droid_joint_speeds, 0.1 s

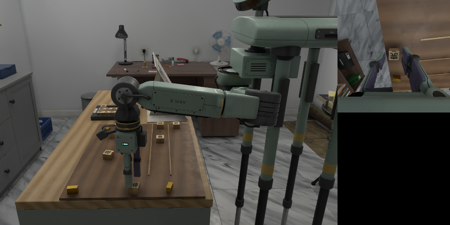R joints -94 102 82 93 78 97 6, 590 390 62, 0 0 -100, -10 -100 0, 42. Torso joints 609. Base. Camera 488 1073 508, -1 -94 -35, -100 1 0

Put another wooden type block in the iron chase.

[-0.01, -0.06, 0.07, 0.06, 0.06, -0.07, -0.03, 0.65, -0.001, 0.000, 0.000, 0.00]
